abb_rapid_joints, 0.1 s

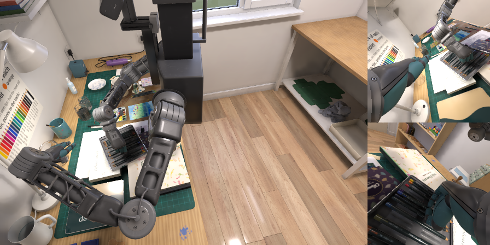R joints 56 13 -82 100 81 -66 -43, 315 139 805, 1 1 -100, -52 85 0, 0, tips 17 35 107, 19 54 108, 7 45 63, -11 43 56. L joints 28 73 -15 111 105 -81 -41, 450 331 991, -1 0 -100, -35 94 0, 30, tips 56 -104 74, 27 -143 97, 4 -154 102, -18 -145 98. Torso joints 367. Base. Camera -42 733 1678, 4 -67 -75, -100 -1 -5
T_ROB_R: MoveAbsJ [56.3,12.5,-81.6,99.5,81.2,-66.2,-42.5], vmax, fine, tool0;
T_ROB_R: g_MoveTo 0.0;
T_ROB_R: Set_thumb [17.1,35.4,106.6];
T_ROB_R: Set_index [18.8,54.0,107.8];
T_ROB_R: Set_middle [6.6,45.2,62.6];
T_ROB_R: Set_ring [-10.7,42.8,55.6];
T_ROB_L: MoveAbsJ [27.7,72.5,-14.8,111.4,105.0,-81.0,-41.1], vmax, fine, tool0;
T_ROB_L: g_MoveTo 29.6;
T_ROB_L: Set_thumb [55.9,-103.8,74.0];
T_ROB_L: Set_index [26.6,-143.2,97.1];
T_ROB_L: Set_middle [4.4,-153.6,102.0];
T_ROB_L: Set_ring [-17.8,-144.8,97.6];
Set_torso [366.6];
Set_base [0.0,0.0,0.0];

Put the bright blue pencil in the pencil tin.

T_ROB_R: MoveAbsJ [56.0,12.5,-81.8,99.2,81.0,-65.9,-42.9], vmax, fine, tool0;
T_ROB_R: Set_thumb [18.1,41.9,103.5];
T_ROB_R: Set_index [19.9,48.2,104.4];
T_ROB_R: Set_middle [6.6,45.4,62.7];
T_ROB_R: Set_ring [-10.8,42.9,55.5];
T_ROB_L: Set_thumb [56.0,-103.8,74.0];
T_ROB_L: Set_index [26.6,-143.2,97.2];
T_ROB_L: Set_middle [4.4,-153.5,101.4];
T_ROB_L: Set_ring [-17.6,-145.0,97.1];
Set_base [-0.2,0.0,0.0];
